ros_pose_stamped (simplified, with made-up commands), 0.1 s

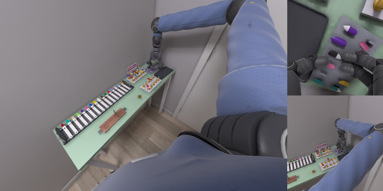R 818 -479 22, 3 -4 -100, 76 65 0, 24, tips 0 -24 158, 15 23 160, -15 22 160. Base. Camera 126 -39 571, 58 -27 -77, -42 -91 0
pose: {position: {x: 0.8176, y: -0.4794, z: 0.0218}, orientation: {x: 0.420, y: 0.907, z: -0.012, w: 0.022}}
gripper: {position: 0.0239}
thumb: {thumb_x: 0.0000, thumb_y: -0.0239, thumb_z: 0.1585}
index: {index_x: 0.0152, index_y: 0.0226, index_z: 0.1601}
middle: {middle_x: -0.0152, middle_y: 0.0224, middle_z: 0.1599}
base: {forward: 0.0000, left: 0.0000, turn_left: 0.000}

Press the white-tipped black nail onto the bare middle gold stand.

pose: {position: {x: 0.8168, y: -0.4795, z: 0.0149}, orientation: {x: 0.427, y: 0.904, z: -0.012, w: 0.020}}
thumb: {thumb_x: 0.0000, thumb_y: -0.0241, thumb_z: 0.1585}
index: {index_x: 0.0152, index_y: 0.0224, index_z: 0.1601}
middle: {middle_x: -0.0152, middle_y: 0.0223, middle_z: 0.1598}
